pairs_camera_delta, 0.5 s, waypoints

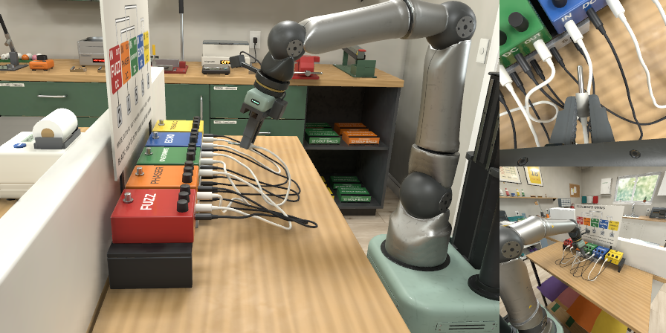R -4 -54 952, -34 82 45, 39 -32 87, 13. Camera 409, 3 -94 -35

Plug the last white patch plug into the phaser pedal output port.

position x=-31 y=+55 z=-107 rotation rx=+0.2 ry=-23.9 rz=-8.8 grip=-13
